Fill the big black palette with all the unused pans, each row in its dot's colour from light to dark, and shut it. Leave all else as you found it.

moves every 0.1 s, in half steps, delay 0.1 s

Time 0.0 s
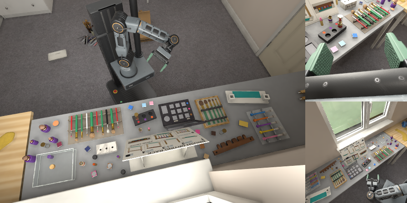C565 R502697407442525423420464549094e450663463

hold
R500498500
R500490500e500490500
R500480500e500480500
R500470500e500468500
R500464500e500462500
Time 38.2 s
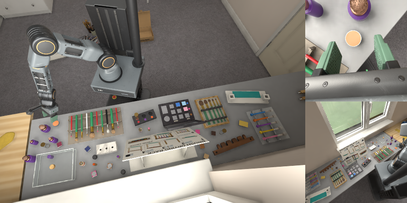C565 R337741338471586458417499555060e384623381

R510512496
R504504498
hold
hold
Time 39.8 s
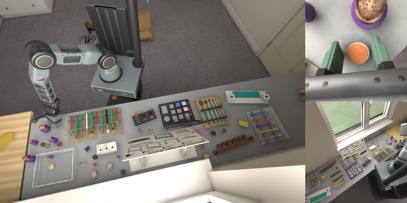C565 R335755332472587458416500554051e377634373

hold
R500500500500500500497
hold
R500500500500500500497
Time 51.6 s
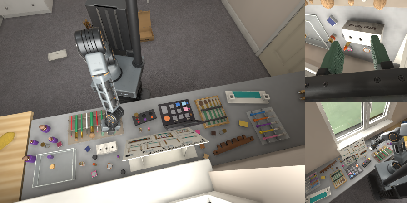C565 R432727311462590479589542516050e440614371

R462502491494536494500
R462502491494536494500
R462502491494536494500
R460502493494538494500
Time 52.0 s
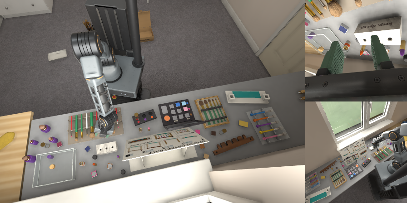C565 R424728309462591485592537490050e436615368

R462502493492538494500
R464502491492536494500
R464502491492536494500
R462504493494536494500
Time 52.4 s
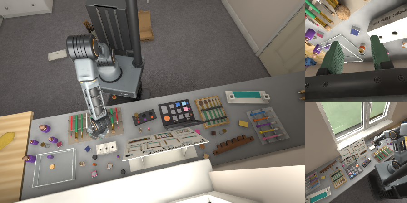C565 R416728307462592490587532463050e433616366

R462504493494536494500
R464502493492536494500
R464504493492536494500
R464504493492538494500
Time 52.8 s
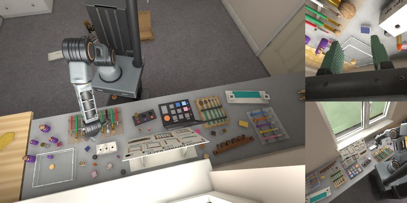C565 R408729306464593495575525439050e428618364

R466504493494538494500
R466504493494536496500
R464506493494536496500
R464506493492536494500
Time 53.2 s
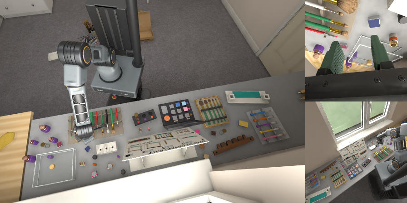C565 R401730304467595500556520420050e424620361

R464504493492538494500
R464504495492538494500
R464506493492536496500
R464506493494536496500
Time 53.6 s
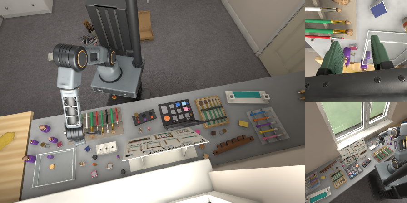C565 R393731303472596503532512406050e419622359

R462506493494536494500
R462506491492536494500
R462506493492536496500
R460506493492538496500
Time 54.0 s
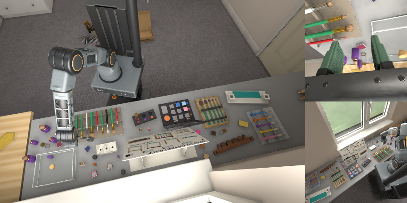C565 R385733301477597505507507400050e414625358

R458506491492538496500
R458508491492536494500
R458508491492536494500
R458508493492536494500
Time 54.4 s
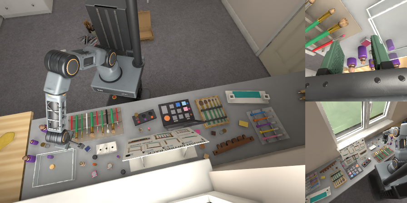C565 R376734299482598505479501402050e409628356

R460508495492536494500
R462508495494536494500
R464508495494536494500
R466510495494538494500
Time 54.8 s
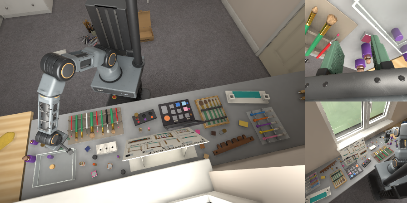C565 R368736298487599505454498411050e403632355

R466512495492538494500
R466512497494536494500
R464514499494536494500
R464518501494536492500
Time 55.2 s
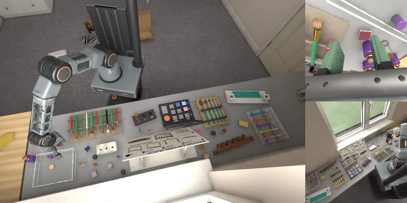C565 R360739298493600503431497428050e398636354

R466518501496534492500
R472518503496530492500
R480514504498524494500
R488512504498518496500
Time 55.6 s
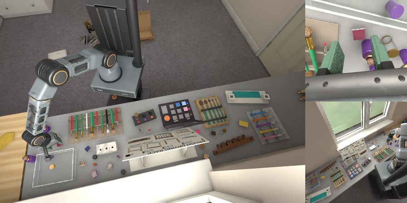C565 R354743298499600500416499446050e392641354

R492506502
hold
hold
hold
R500524500
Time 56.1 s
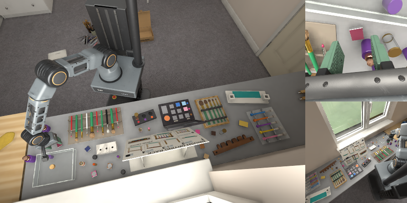C565 R352744298500600500413500451050e391642354

R500546500
R500554500
R500544500500498500497
R500536500
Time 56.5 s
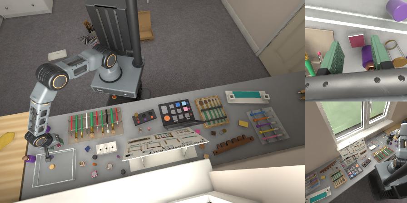C565 R352751298500600500413500451050e389647352

R498530498
R500518500
hold
R500500500500500500497
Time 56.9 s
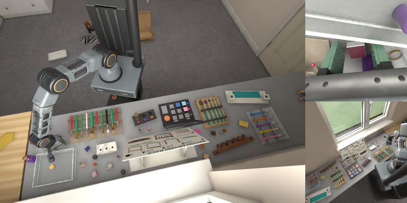C565 R352757298500600500413500450047e388651351

R500500500
R500500500500500500497
hold
R500500500500500500497
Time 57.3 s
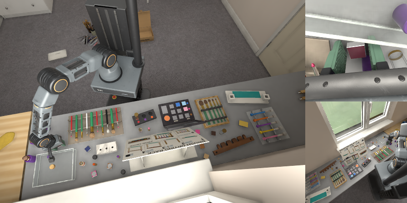C565 R352757298500600500413500450041e388651351

R500500500
R500500500500500500497
hold
R500500500500500500497
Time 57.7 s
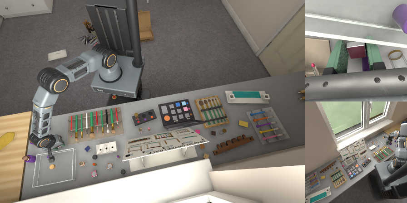C565 R352757298500600500413500450035e388651351

hold
R500500500500500500497
hold
R500494500500500500497
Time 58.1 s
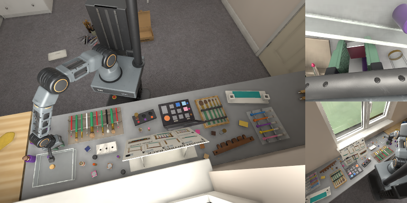C565 R352757298500600500413500450030e388651351

R504476500
R512454502500500502497
R532430505498500502500
R552420511498498502497
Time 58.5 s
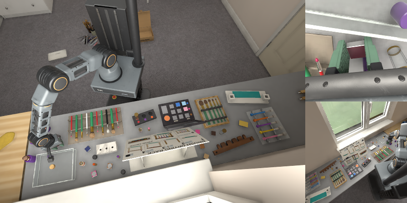C565 R353753298500600500413500450029e390647352

R570424517500494500500
R584436520502492498500
R594450524502490498500
R601460528504488498500
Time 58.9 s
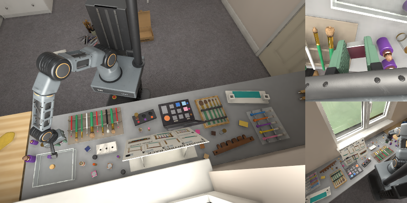C565 R367737301499600499415499447029e399631358

R605470530506486496500
R607476530506484496500
R607478532506484498500
R607480532506482498500
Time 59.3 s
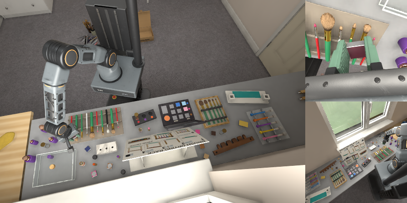C565 R389730307501600502421502439029e411621363

R607482530504480498500
R607484530504478498500
R609484530502476500500
R609486530502476500500
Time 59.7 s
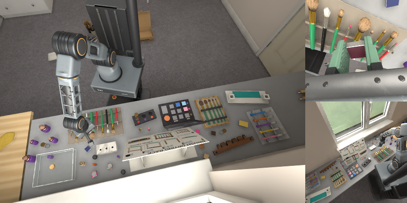C565 R411726314500600505430504429029e421614369

R609488530500474500500
R607490530500474498500
R607492530500472498500
R609494530500472498500
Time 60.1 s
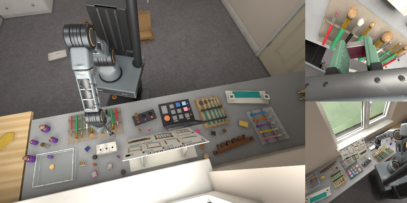C565 R434723320499600505444504417029e431610375

R609498530500472500500
R609500532498470500500
R609504530498470498500
R609508530498472498500
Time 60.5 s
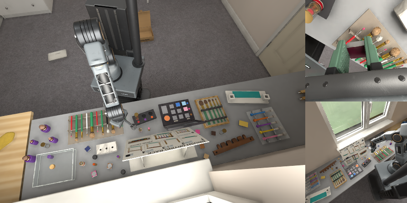C565 R456722326498600504463503407029e440609379

R609512528500472498500
R609516530500472498500
R607522530500474498500
R605528530500476498500
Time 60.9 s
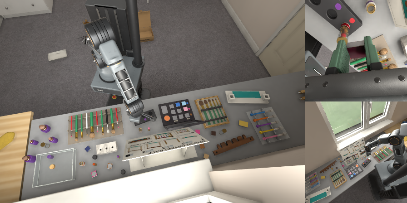C565 R482725333498600502485502401029e453612379

R607530528498478498500
R607530530498480496500
R605532532498480496500
R603534532498480496500
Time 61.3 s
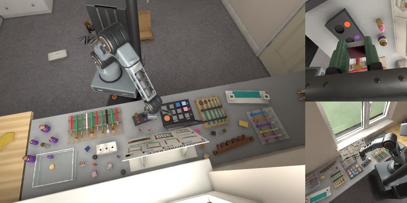C565 R501730339498600501499501400029e462617379

R601538536498482496500
R595544540498484496500
R583548544500484498500
R569548545500486498500
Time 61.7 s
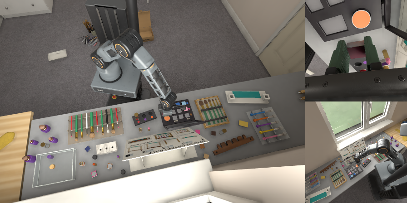C565 R522738346500600499512499401029e475625380

R547540537500490500500
R528530525502494500500
R512516512
hold
